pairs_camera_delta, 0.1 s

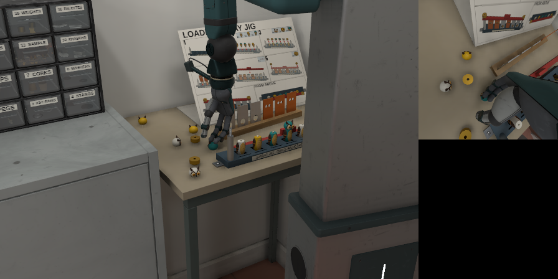R 2 -10 1230, -38 92 -8, 53 28 80, 32, tips 15 23 125, 24 69 125, 6 70 125. Base. Camera 551, -2 -91 -42

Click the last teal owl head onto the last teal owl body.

position x=+6 y=+3 z=-3 rotation rx=-0.5 ry=-22.2 rz=-10.3 grip=+2 thumb thumb_x=+0 thumb_y=+0 thumb_z=+0 index index_x=+0 index_y=+2 index_z=+1 middle middle_x=+0 middle_y=+2 middle_z=+1
